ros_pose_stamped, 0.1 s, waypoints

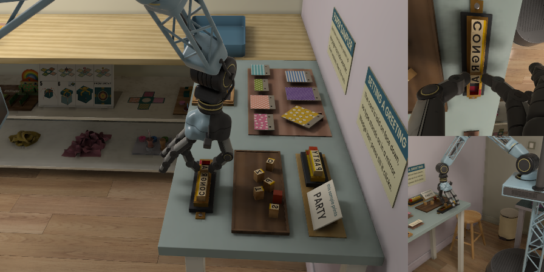R 642 179 52, -10 2 -99, -98 19 10, 18, tips 0 -22 176, 30 105 171, 0 19 178, -30 111 168. Base. Camera 570 -680 731, 7 82 -56, 99 -10 -3
pose: {position: {x: 0.6420, y: 0.1788, z: 0.0523}, orientation: {x: 0.636, y: -0.770, z: -0.041, w: 0.030}}
gripper: {position: 0.0179}
thumb: {thumb_x: 0.0000, thumb_y: -0.0218, thumb_z: 0.1756}
index: {index_x: 0.0303, index_y: 0.1048, index_z: 0.1707}
middle: {middle_x: 0.0000, middle_y: 0.0194, middle_z: 0.1780}
ring: {ring_x: -0.0303, ring_y: 0.1113, ring_z: 0.1680}
base: {forward: 0.0000, left: 0.0000, turn_left: 0.000}

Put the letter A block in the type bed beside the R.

pose: {position: {x: 0.6417, y: 0.1768, z: 0.0423}, orientation: {x: 0.635, y: -0.771, z: -0.036, w: 0.025}}
gripper: {position: 0.0029}
thumb: {thumb_x: 0.0000, thumb_y: -0.0179, thumb_z: 0.1741}
index: {index_x: 0.0303, index_y: 0.1049, index_z: 0.1706}
middle: {middle_x: 0.0000, middle_y: 0.0123, middle_z: 0.1762}
ring: {ring_x: -0.0303, ring_y: 0.1135, ring_z: 0.1669}
base: {forward: -0.0007, left: 0.0000, turn_left: 0.000}
